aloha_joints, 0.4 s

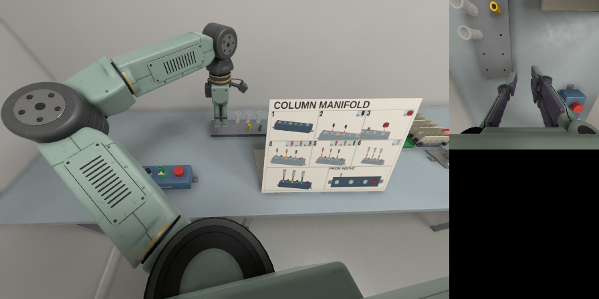R joints -47 113 78 104 65 96 38, 676 -79 130, -1 1 -100, -99 15 1, 27. Torso joints 601. Base. Head -10 50. Camera 232 -14 487, 64 -11 -76, -18 -98 0
[-0.815, 1.964, 1.354, 1.813, 1.132, 1.680, 0.661, 0.22, 0.601, 0.000, 0.000, 0.000, -0.177, 0.867]

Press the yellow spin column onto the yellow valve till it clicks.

[-0.501, 1.933, 1.436, 1.616, 1.203, 1.679, 0.568, 0.22, 0.601, 0.000, 0.000, 0.000, -0.177, 0.867]
